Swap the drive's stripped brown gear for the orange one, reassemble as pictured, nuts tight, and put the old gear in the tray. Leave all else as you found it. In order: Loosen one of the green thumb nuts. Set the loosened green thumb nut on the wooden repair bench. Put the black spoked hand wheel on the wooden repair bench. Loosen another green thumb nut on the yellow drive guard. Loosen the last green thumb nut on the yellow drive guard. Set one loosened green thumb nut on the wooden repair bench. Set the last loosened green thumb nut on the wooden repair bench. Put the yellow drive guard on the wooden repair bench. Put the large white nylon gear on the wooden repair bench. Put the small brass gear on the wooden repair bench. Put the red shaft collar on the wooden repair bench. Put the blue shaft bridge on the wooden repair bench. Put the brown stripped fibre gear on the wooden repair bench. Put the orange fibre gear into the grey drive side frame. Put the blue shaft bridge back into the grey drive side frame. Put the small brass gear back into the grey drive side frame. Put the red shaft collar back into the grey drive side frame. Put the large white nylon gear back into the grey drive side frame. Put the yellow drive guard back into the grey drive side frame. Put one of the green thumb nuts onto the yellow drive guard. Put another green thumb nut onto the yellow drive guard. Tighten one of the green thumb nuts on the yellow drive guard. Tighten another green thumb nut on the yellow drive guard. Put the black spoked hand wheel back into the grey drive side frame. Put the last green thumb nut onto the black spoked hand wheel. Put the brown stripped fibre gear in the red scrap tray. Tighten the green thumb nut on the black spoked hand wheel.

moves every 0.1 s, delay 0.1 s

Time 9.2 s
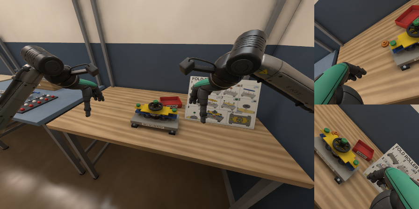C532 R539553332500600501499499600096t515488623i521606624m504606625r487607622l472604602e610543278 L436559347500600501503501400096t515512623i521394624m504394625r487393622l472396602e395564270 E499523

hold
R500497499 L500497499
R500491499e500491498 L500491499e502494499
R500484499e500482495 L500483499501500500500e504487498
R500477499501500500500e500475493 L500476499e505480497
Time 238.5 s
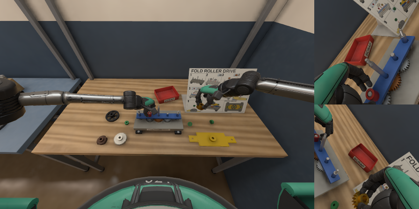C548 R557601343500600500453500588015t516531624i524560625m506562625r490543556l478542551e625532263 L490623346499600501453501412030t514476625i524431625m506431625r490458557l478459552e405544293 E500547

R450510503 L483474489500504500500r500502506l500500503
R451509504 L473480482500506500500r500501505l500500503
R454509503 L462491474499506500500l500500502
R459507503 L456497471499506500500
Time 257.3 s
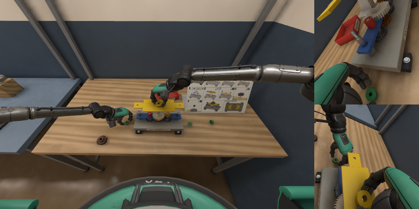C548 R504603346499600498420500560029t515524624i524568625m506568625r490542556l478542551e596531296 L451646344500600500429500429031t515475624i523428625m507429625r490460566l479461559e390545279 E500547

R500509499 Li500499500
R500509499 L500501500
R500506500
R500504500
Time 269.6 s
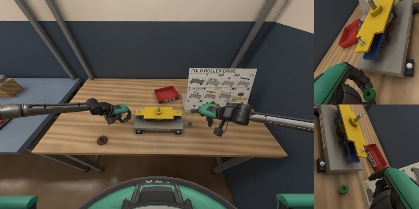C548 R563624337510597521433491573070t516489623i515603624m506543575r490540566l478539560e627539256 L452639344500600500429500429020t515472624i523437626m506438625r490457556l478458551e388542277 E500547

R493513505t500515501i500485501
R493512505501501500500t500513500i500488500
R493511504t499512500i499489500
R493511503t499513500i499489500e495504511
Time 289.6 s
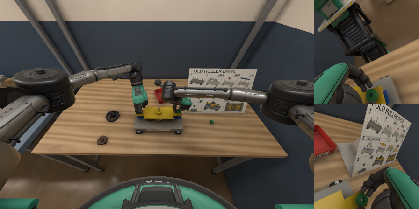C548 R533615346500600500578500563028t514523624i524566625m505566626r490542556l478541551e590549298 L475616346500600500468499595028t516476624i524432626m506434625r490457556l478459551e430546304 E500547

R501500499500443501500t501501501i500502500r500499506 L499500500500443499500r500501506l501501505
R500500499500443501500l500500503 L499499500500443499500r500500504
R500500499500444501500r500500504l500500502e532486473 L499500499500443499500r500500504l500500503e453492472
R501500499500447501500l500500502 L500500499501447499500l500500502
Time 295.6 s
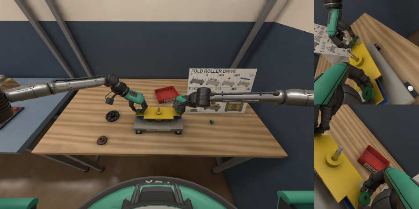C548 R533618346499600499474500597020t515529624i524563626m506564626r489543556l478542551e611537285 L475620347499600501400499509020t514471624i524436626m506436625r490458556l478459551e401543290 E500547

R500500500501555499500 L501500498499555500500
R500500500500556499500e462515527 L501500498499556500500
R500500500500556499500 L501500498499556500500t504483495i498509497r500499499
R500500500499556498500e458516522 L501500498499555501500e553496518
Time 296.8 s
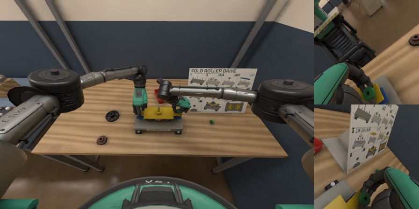C548 R533618346500600500594500535020t515528624i524563625m506564626r489543556l478542551e583551301 L475620346501600500500500600020t516472624i524436626m505438625r490457556l478459551e438547305 E500547

Rt501512497
R500499498 Lt500482495i498509497m501504498
hold
hold
Rt501510498i499495499m500495498 L500499498500499501500t500486496i499507498m500503499
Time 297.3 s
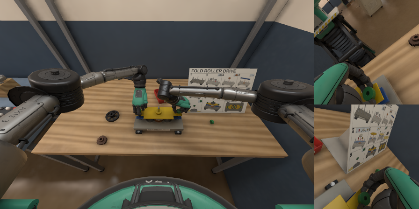C548 R533618346500600500594500535020t515528624i524564625m506564626r489543556l478542551e583551301 L475620346500600500500500600020t516472624i524437626m506438625r490457556l478459551e438547305 E500547

R500499498500498500500t500503499i500498499m500498499 L500499498500497501500t500495499i500502500m500501500
R500496498500496500500t500499500i500501500m500501500 L500496498500495500500t501500500i500499500m500499500
R500493498500493500500t500499500i500501500m500501500 L499493499500493500500t500501500i500498500m500499500e493494499
R499491499500488500500t500498500i500502500m500502500 L499490499500488501500t500501500i500498500m500498500
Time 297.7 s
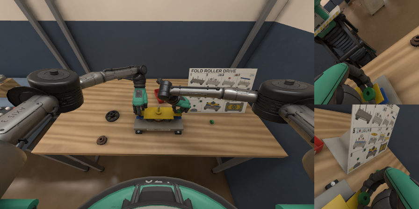C548 R533618346500600500593500537022t516527624i524565625m506565626r489543556l478542551e583551301 L475619346500600500497500600022t516474625i524436626m506437625r490457556l478459551e437547305 E500547

R499492499500481500500t500498500i500502500m500503500 L499490499500481501500t500501500i500497500m500497500
R500495500500466500500t500495500i500505500m500507500r500499501l500499501e524484492 L499495499501466500500t500504500i500493500m500494500r500501501l500501501
R500498500500452500500r500500503e536481485 L499499500501452500500t500505499m500494500r500501502l500501504
R500499500500445501500m500504499r500499504l501498505 L499500500500444500500t500503500r500502506l500501503e449498483
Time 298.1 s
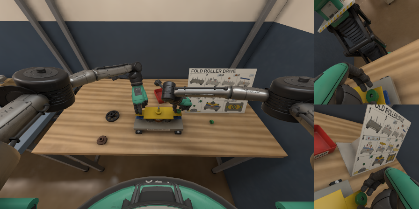C548 R533615346500600500578500563028t515525624i524568625m506568626r489543556l478542551e589547299 L475616346500600500468500595028t516476625i524432626m506433625r490457556l478459551e429545304 E500547

R500500499499443501500r501497504l501499503 L499500500500443500500m500497501r500501504l501501506
R501500499500443501500r500498506l501499506e539485471 L499499500500443499500r500502504
R501500499500444501500r500499505 L500499499500443499500i499500500m500499500r500502503l501501504
R501499499500448501500r500500504l501499504 L500499499501447499500r500501503l500500502e462487475
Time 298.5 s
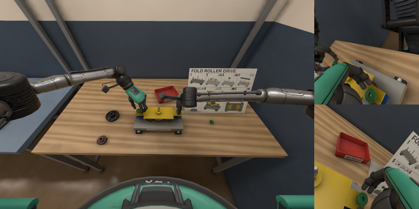C548 R533615346501600499508501600035t515522624i524571626m506572625r490540561l478540555e606540290 L474616346499600500409499542036t516479625i524428626m506428626r490460561l478460557e409544296 E500547

R501500499499452501500l500500502e514483486 L500500500501451500500e472479480
R501499501500458502500r500500501 L499500500501458500500r500500502
R501498502500467502500 L500499500501466499500r500499502e490477492
R501500502500473501500e496488504 L500501500501473499500
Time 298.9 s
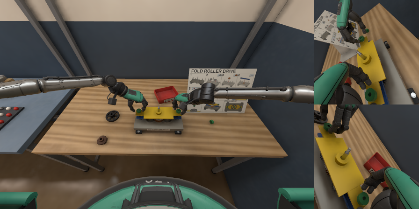C548 R533615345501600500442501581035t515522624i524571626m506572625r490540565l478539559e612534284 L474616347499600500404499473036t516479625i523428626m506428625r490461564l478461559e397537288 E500547

R501500501500475501500 L500500500500475500500e503474502
R501499502500475501500e499505501 L500499500500475501500
R500500500500474500500 L500500499500474500500
R500499500500473500500 L501499500500473500500
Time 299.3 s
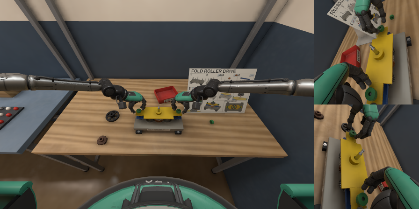C548 R533615346500600500416500554035t515522624i524571626m506572625r490540566l478539559e611532284 L474617346499600500420499439036t516479625i523428626m506428625r490460566l478460559e398527288 E500547

R499500499500473500500 L500500500500472500500
R499500500499472501500 L499499501501472500500
R500500500499463501500 L499499501501463500500e503515504
R500500500500452500500 L500499501501451500500
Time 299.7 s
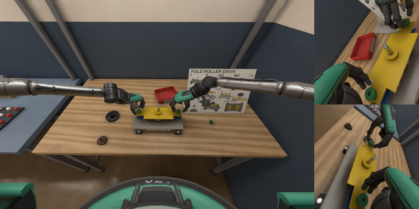C548 R533615346501600500402501518035t515522624i524571626m506572625r490540566l478539559e609539287 L474617346500600499450499414036t516479625i523428626m506428625r490460566l478460559e396531287 E500547

R500500500500445500500e463512528 L502500501501445500500e526514522
R500499501500443500500 L502499501500443500500
R499499501499442500500 L501500500500443501500e540512526
R499500500499443500500 L500500499500443501500
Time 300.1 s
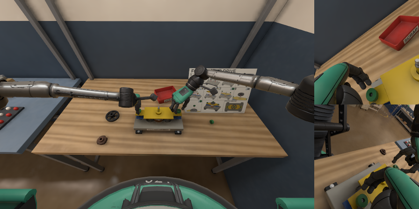C548 R533615346500600501416500446035t515522624i524571626m506572625r490540566l478539559e596544296 L474616347501600500522500402036t516479625i523428626m506428625r490460566l478460559e405536294 E500547

R500500500500443499500e449498520 L500499499500443501500e544516521
R501500500500444499500 L501500498499444501500
R501503501500459498500 L502505498499460501500
R501510500500480498500 L501511498499480501500
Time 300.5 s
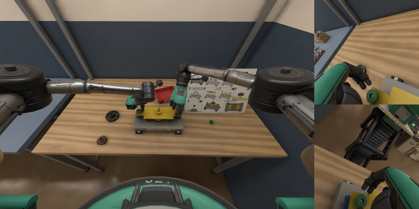C548 R533615346498600500482499402035t515522624i524571626m506572625r490540566l478539559e576544305 L474616347501600501586500449036t516479625i523428626m506428625r490460566l478460559e422543302 E500547

R501510500501493498500 L500510499499493501500
hold
hold
hold
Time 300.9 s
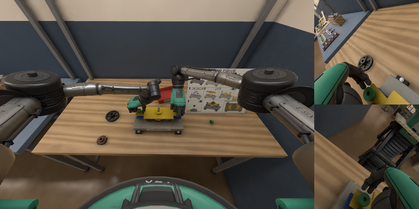C548 R533618346500600500500500400035t515522624i524571626m506572625r490540566l478539559e571546305 L474619346500600500594500466036t516479625i523428626m506428625r490460566l478460559e426547303 E500547

hold
hold
hold
R500500501
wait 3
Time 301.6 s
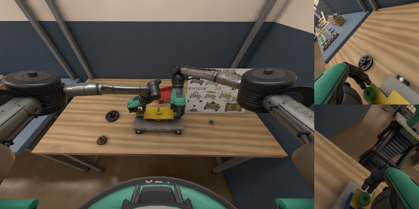C548 R533618346500600500500500400035t515522624i524571626m506572625r490540566l478539559e570546306 L474619346500600500594500466036t516479625i523428626m506428625r490460566l478460559e426547303 E500547

Rt500505500i500495500m500496500 Lt499494499i500506499m500504500
Ri500494500
Rt500505500i500494500m500496500 Lt500494500i500506500m500505500
Rt500505500i500494500m500496500 Li500504500m500505500
Rt499500500i500494500m500496500 Lt500502500i500504500m500505500
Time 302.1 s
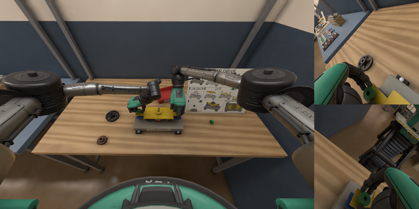C548 R533618346500600500500500400027t515526625i524566626m506569625r490540566l478539559e570546306 L474619346500600500594500466026t515474624i523433625m506432625r490460566l478460559e426547303 E500547

Ri500496500m500496500 Li500501500m500505500
Ri499499499m500495500 Lm500505500
Lt500498500i500501500m500501500
Rt500503499i499496499m501500500 Lt501491499i500504499m500503499r500500499l501500499
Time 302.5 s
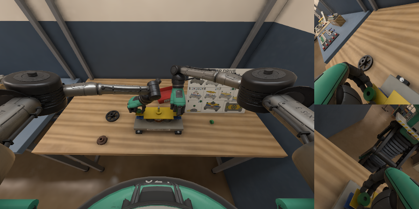C548 R533618346500600500500500400024t515525625i524564626m506564625r490540566l478539559e571546306 L474619346499600500594500466025t515475624i524435626m506437626r490460566l478460559e426547303 E500547

Rt501510498i499493499m500498499r500500499l501500499 L501500500t501484497i499507498m500505497r500500497l501500497
Rt501514497i499491498m500495498r500500497l501500497 Lt501487497
Rm499494498 Li499508498m500507497r500500497
R500500500500508500500t500513497i499491498r500500497 L500500500500508499500r500500497l500500498
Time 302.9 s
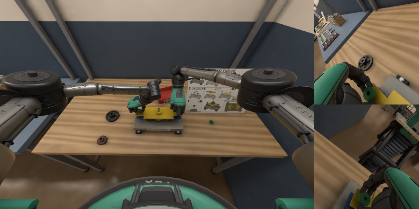C548 R533618346500600500500500400021t515527624i524563626m506564625r490540564l479539558e570546306 L474619346500600500594500466021t515472624i524435625m506437625r490460563l479460557e426547303 E500547

R500500500500529500500i499491497m500494497r500500497l501501498e519500496 L500500501500529499500t502488497l501500498e482488496
R500501500501546500500t501513496l501501498 L500500501500546500500t502487497i499509498r500500497l501499498
R500501500501553500500t502515496i498491497r500500497l500500498 L500500500500553500500t502485496r500500497l500499498e464481487
R500500500500555501500t503516495i498491497m500494497r500501497l500500498 L500500500500555500500t502484495i499509497m499508497l500500498
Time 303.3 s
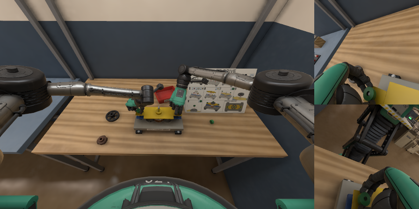C548 R533618346501600500456501410020t514527624i525561625m506563624r490540561l479540555e578546304 L474619347500600500569500428020t515472624i524436626m507438625r490460560l479460554e419542302 E500547

R501500500500555501500t504518495i498491497l500500498e550496476 L501500500500555500500t502483495r500499497l500500498e461484479
R501501500501555500500m500493497r500501497l500501498 L501500500500554499500l500499498
R501500500501555500500r500501498l500501498e544490472 L501500499499554499500i498510497e469486478
R501500500501553501500i497490497 L500501499499553499500
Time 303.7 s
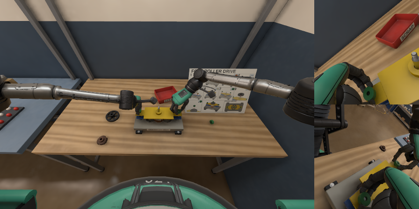C548 R533618346501600500405501469019t513528624i525561625m507563624r490541558l478540553e598545295 L475620347499600500497500400019t514471624i524436625m506438625r490459557l479459552e404536293 E500547

R501500500501547501500e527485479 L500501498499547499500r499499499e488482489
R502500500501542500500t505517495m499493498r500501499l500501499e518477485 L500501497499542499500
R502500499501535500500 L500501497499535499500
R501500499501527500500 L500501498499527500500t503486496i498512497r500498499e513478507
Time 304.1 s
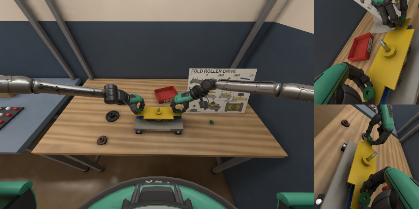C548 R533618346500600499406501534020t515528624i524562626m506563625r490542556l478542551e609539286 L475620346500600500436500423019t514470624i524435626m506437625r490459556l478459551e398528288 E500547

R501500499501522500500e498478502 L500501498500521500500e507492504
R501500499500520499500 L500501498499519500500e495513498
R501500499500520499500 L500501498499519500500
R501501499500521499500 L500501497498521500500e490534494
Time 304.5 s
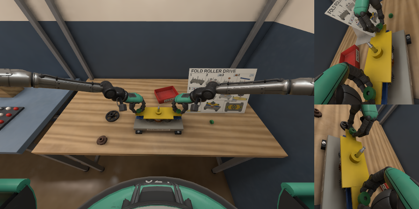C548 R533618346500600500421500562020t515528624i524563626m506563625r490542556l478542551e609530286 L475619347500600501415500447019t515471624i524435626m506438625r490457556l478458551e400524290 E500547

R501501498500526500500 L501501497498527500500e493540495
R500501498500532500500 L500501497498532500500
R500501499500536499500e499517502 L500501496499536499500
R500500499500543499500 L500500497499543500500
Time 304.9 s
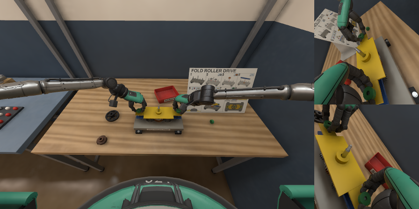C548 R533618346499600500451500587019t515528624i524563626m506563625r490542556l478542551e610532285 L474619347499600501401500485020t515471624i524435626m506438625r490457556l478458551e398538288 E500547

R500500499500550499500e481514517 L500500497498550500500
R500500499500554499500 L500501497498554500500
R499500499500555499500e466513526 L499500497498555500500
R499500499500556499500 L499500497499555501500
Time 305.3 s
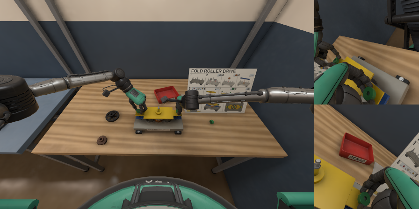C548 R533618346499600500520500598020t515528624i524563626m506563625r490542556l478542551e604538291 L475620347500600501415500553020t514471624i524436626m506438625r490457556l478458551e410545296 E500547

R499500499500556499500e458516523 L499500497499555501500e552501519
R499500499500556499500 L499500498499555501500t504484495e552497516
R499499499499553498500 L498500499499553501500
R498499498499535499500 L499499499499535501500t505482495i499509497m500506498
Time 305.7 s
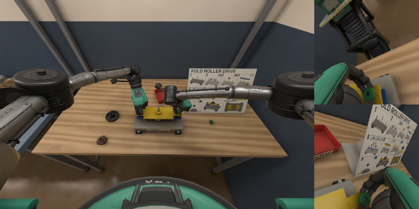C548 R533619346499600501584500554020t515528624i524562626m506562625r490542556l478542551e588545300 L475620346501600501479500598020t514472624i523437626m506439625r490457556l478458551e431546304 E500547

R498499499499515499500
L498500499500502501500
R498499499499500500500
Rt502514497i499491498m500494498 Lt503486496i499508497m500505498
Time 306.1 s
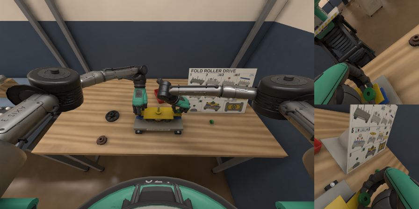C548 R533618346500600501594500534020t515528624i524562626m506563625r490542556l478542551e582548302 L475620346500600500501500600020t514472624i524437625m506439625r490457556l478458551e438546306 E500547

R499500499500499500500t501505499i499496499m500498499 Lt501494499i500503499m500502499
R499499499500498500500t500499500i499500500m500501500 L498499499500497500500t500501500i500499500m500499500
R499497499500496500500t500499500i499501500m500501500 L498497499500495500500t500501500i500499500
R499494499499493500500t500498500i500501500m500502500 L498494500500493500500t501501500i500498500m500498500
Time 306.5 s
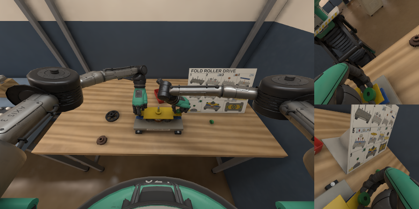C548 R533618346500600500593500536022t515526624i524564626m506564625r490542556l478542551e582548302 L474619346500600500499500600023t513474624i524436625m505438625r490457556l478458551e437546306 E500547

R499491500500488500500t500498500i500502500m500502500e508489499 L500491500500488500500t501501500i500497500m500498500e490494498
R499490500500482500500t500495500i500505499m500505499r500500501l500500501 L500491499500481500500t501504499i500493500m500494499r500501501l500500501e485493498
R500493500500468500500i499509498m500507499r500500503l501498503 L500494499501467500500t501506500i500493500m500491499r500502504e472496495
R501498499499454500500t500497500i500507499m500505500r500499504l501497504 L500498500501453500500t501503500i500495500m501493500l501502505e458499489
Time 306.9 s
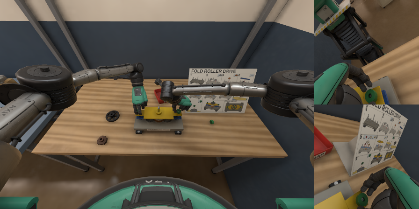C548 R533615346500600500583500555029t515523624i524568626m506568625r490542556l478542551e585545301 L474617346499600500477500597030t514477624i524431625m506433625r490458556l478458552e434544305 E500547

R501500499499446501500i500503500r500498507l500499503 L500500500500445499500r500501507l500501503
R500500499500443501500l500499502 L500500500500443499500t500499500m501500500r500501505l501503504e446497477
R500500499500443501500m501500500r499500504l500500502 L500499499500442499500t500499500m500501500r500501504l501502503
R501500499500443501500i500499500r500500502e533487473 L501498499501443499500r500500502e452490472
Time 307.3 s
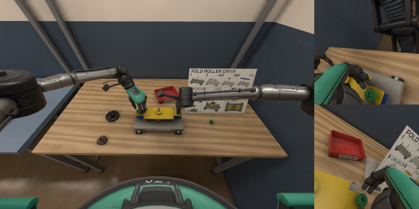C548 R533615346500600499520500598036t515521624i524572626m506572625r490540563l478540555e601539294 L474617346499600500415499553036t515479624i524428625m507428625r490460563l479461556e415544299 E500547

R501500499500447501500r500500502l500500502 L500499499501447499500r500500502l500500502
R501499500500451501500e515482486 L500499500501451499500r500500502e472480480
R501499501500457501500l500500502 L500500501501457499500
R502499502500466502500e499480501 L500500500501465499500l500499501e492473493
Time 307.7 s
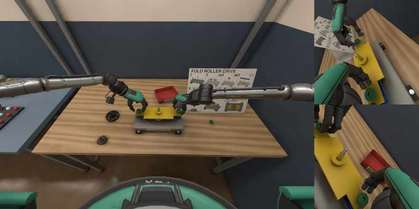C548 R533615346501600500448501586036t515521624i524572626m507572625r490540566l478539557e611533285 L474616347499600500402499482036t515479624i524428625m506428625r490460566l479462559e399538290 E500547

R502499501500472501500l501500502 L501500500500471500500
R501499502500475501500e497496502 L500499500500474500500e502476502
R500500501500475501500e501515500 L500500499500474500500e500486500
R500500500499474500500e503526498 L500499499500474500500
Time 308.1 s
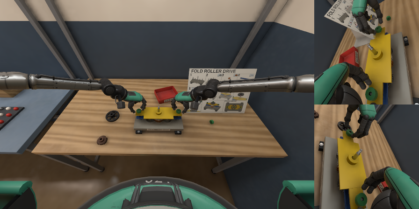C548 R533615346500600500418500558036t515521624i524572626m507572625r490540566l479539559e610527286 L474617346499600500418499443036t515479624i524428625m506428625r490460566l478461559e398527288 E500547

R500500500500473500500e502530498 L501499500501473500500
R500501500500473501500e498530501 L501500500501473500500
R500501499500472501500 L500500500500472500500
R499499500500463500500 L500498502500463500500
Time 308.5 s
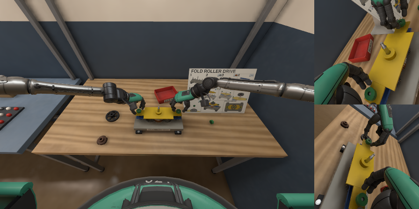C548 R533615346500600500403500523036t515521624i524572626m507572625r490540566l479539559e610539285 L475617346500600500445500417036t515479624i524428625m506428625r490460566l478461559e397529287 E500547

R499499500500451500500 L500499501501451500500e514515513
R499500500499445500500 L501500500501444500500
R500500501499443500500 L501500501501443501500
R500499501499443500500e450503529 L501500500500443501500e541514525
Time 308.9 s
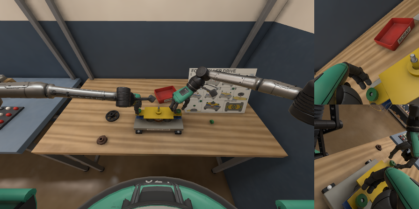C548 R533615346500600500411500455036t515521624i524572626m507572625r490540566l479539559e600545293 L475616346501600500512500401036t515479624i524428625m506428625r490460566l478461559e401535292 E500547

R500500500500443500500 L500500499500443501500
R500499500500443499500e448493521 L500500499500443501500e543515520
R500500500500444498500 L501501498499444501500
R500503501501459498500 L502505498499460501500
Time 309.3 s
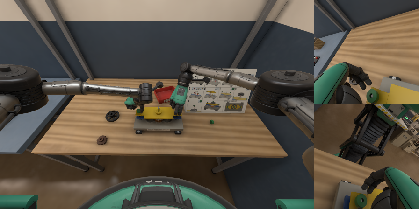C548 R533615346498600500472499404036t515521624i524572626m507572625r490540566l479539559e580546303 L474616347501600501581500441036t515479624i524428625m506428625r490460566l478461559e417542301 E500547

R501510500501479498500 L501511498499480501500
R501510500 L500510499
R501505500500499499500
hold
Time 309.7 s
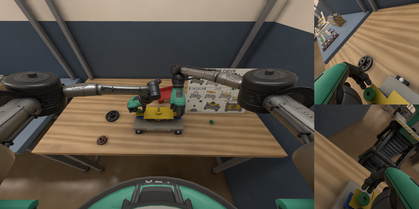C548 R533618346500600500500500400036t515521624i524572626m507572625r490540566l479539559e571546305 L474619346500600500594501466036t515479624i524428625m506428625r490460566l478461559e426547303 E500547

hold
Rt500501500i500498500m500499500 Lt500499500i500502500m500501500
Rt500505500i500494500m500495500 Lt500495500i500505500m500505500
hold
R500499500i500494500m500495500 Li500505500m500505500
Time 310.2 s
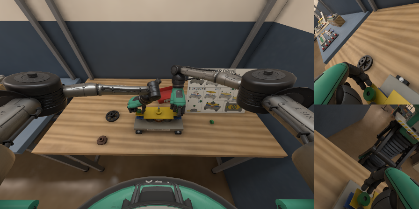C548 R533618346500600500500500400030t515524624i524568626m507569625r490540566l479539559e571546305 L474620346500600500594500465030t515476624i524431625m506431625r490460566l478461559e426547303 E500547

Rt500504500i500494500m500495500 L500500500500499500500t500496500i500505500m500505500
Ri500494500m500495500 Li500505500m500505500
Rt500499500i500499500m500495500 Lt500501500i500505500m500505500
Rt501503499i499497499m500499499 Li500501500m500502500
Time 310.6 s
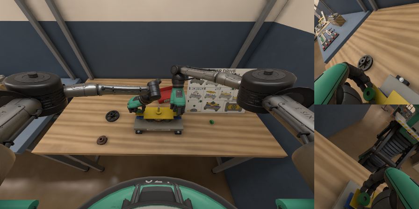C548 R533618346500600500500500400023t515525625i524564626m507564626r490540566l479539559e571546306 L474620346500600500594501466023t515474625i524436626m506437626r490460566l478461559e426547303 E500547

Rt501510498i499494498m499497498r500500499l500500499 Lt500493499i499503499m500502499r500500499
Rt502517496i499491497m499495497r500500497l500500497 Lt501485497i499506498m500504498r500500497l501500498
R500500500500501500500t501518495i499490497m499493497 L501500499500502500500t502480495i498509497m500507497
R500500500500517500500i498489497m500492497r500500497e510499498 L500500500500518500500r500500497l501500497e489491498
R500500500501539500500r500500497l501501498 L500500500500539499500t501482495i498511497m499508497r500500497
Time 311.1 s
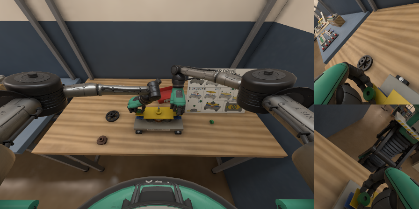C548 R533618346500600500497500400021t515528624i525563626m506564625r490540563l479539557e571546305 L475620346500600500593501463020t515472624i524436626m506437625r490460564l479461558e426547303 E500547

R500500500501551500500l501501498 L499499500500551499500r500500497l501500498
R500500500500554500500t503516496r500500497l501501498e547500483 L500500500500554500500r500500497l500500498e463482484
R500500500500555501500r500500497l500500498 L500500500500555500500
R500501500501555501500e550495474 L500500500499555500500r500500497l500500498e462484478
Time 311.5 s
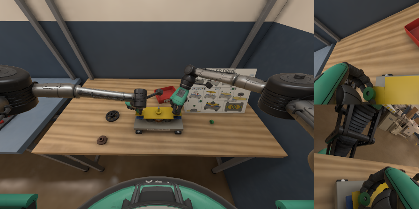C548 R533618346501600500432501427020t513528624i524562626m506564625r490540560l479540554e585547301 L475620347500600500545500411020t515472624i524436626m505438625r490460560l479461555e413541299 E500547

R500501500501555500500t504517496r500501497l500500498 L500500499499555500500
R501501500501555500500 L500501499500554499500r500499498l500499498e472484479
R501500500501550501500 L499501499500550499500
R501501500501544501500t504517495r499501499l500501499e522480483 L499501498499544499500
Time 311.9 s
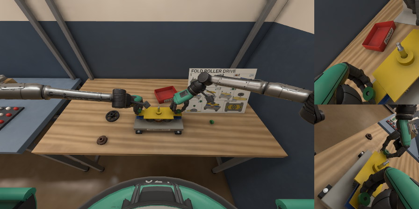C548 R533618346501600500400501497020t514528624i524562626m506563625r491541557l479540552e604544291 L475620347499600500468500405020t515471624i524436626m505437625r490460558l479460553e400534290 E500547

R501501500501539500500 L500501498498539499500t501484495m501509496r499499499l500499499
R501500500501532500500 L499501499499532499500
R501500499500525500500r500502499l500501499e502482498 L499501499500524500500e510484505
R501500499500521500500e498480502 L499501499500520500500r500499499l500499499e500504501
